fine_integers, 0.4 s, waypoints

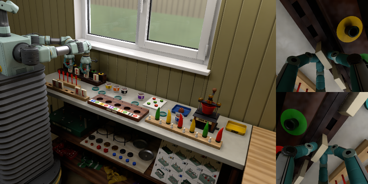R 644 -49 89, 0 2 -100, -100 -6 0, 13, tips 0 -20 146, 7 9 144, -9 9 143. L 638 151 91, 1 0 -100, 100 3 1, 13, tips 0 20 146, 8 -10 142, -7 -10 143. Base. Camera -696 -1445 809, 77 48 -42, 56 -83 7
64380,-4932,8903,-22742,21422,186,1329,0,-1983,14590,659,949,14391,-852,923,14313,63767,15139,9053,21806,22519,165,1333,0,1955,14595,771,-956,14245,-749,-959,14339,0,0,0

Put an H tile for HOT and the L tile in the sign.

61309,-7630,15392,-22733,21415,170,4128,0,-2991,14656,2352,1513,14579,-2399,1477,14604,58551,12633,14524,21795,22663,32,4127,0,2955,14670,2366,-1414,14638,-2457,-1512,14631,-13,-15,0
